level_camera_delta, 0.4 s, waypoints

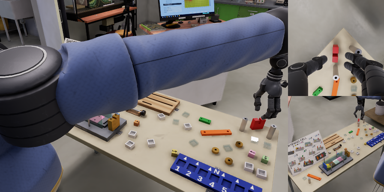R 588 621 863, 0 100 -3, 15 -3 -99, 49, tips 0 -37 177, 15 35 178, -15 35 178. Base. Camera 727, 1 53 85, 100 -2 0

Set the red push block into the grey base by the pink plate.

R500523500500500500476t500513500i500487500m500487500 B500500500
